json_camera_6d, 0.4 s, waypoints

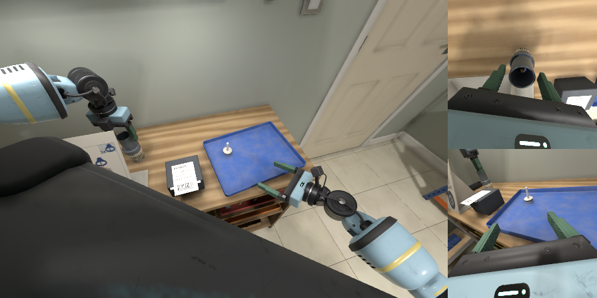R 158 89 582, -76 -32 57, 63 -61 49, 100. L -359 -43 612, 0 62 78, 100 4 -3, 67. Base. Head 23 52. Camera 585, 0 -62 -78
{"right": {"position": [0.158, 0.089, 0.582], "rotation": [-0.190, -0.724, -0.663, 0.626, -0.610, 0.486], "gripper": 0.100}, "left": {"position": [-0.359, -0.043, 0.612], "rotation": [0.044, -0.782, 0.621, 0.999, 0.035, -0.027], "gripper": 0.067}, "base": [0.000, 0.000, 0.000], "head": [0.400, 0.900]}

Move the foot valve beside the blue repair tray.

{"right": {"position": [0.158, 0.089, 0.581], "rotation": [-0.189, -0.724, -0.663, 0.626, -0.610, 0.486], "gripper": 0.100}, "left": {"position": [-0.359, -0.029, 0.629], "rotation": [0.046, -0.781, 0.623, 0.999, 0.030, -0.036], "gripper": 0.067}, "base": [0.000, 0.000, 0.000], "head": [0.399, 0.898]}
